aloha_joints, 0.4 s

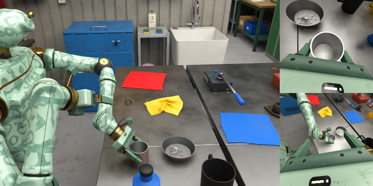R joints 53 44 -11 141 -127 105 -40, 384 -138 1212, 43 71 -56, 90 -31 30, 110. L joints 89 7 -119 95 39 -72 -56, 537 -47 907, 74 -25 -63, -32 -95 -1, 79. Torso joints 355. Camera 530 -854 1634, 1 88 -47, 100 -2 -2
[1.549, 0.128, -2.077, 1.665, 0.684, -1.251, -0.970, 0.72, 0.922, 0.776, -0.192, 2.456, -2.211, 1.839, -0.700, 1.00, 0.355]

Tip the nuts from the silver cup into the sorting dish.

[1.549, 0.127, -2.077, 1.662, 0.686, -1.246, -0.973, 1.00, 0.922, 0.776, -0.192, 2.455, -2.211, 1.838, -0.700, 1.00, 0.355]
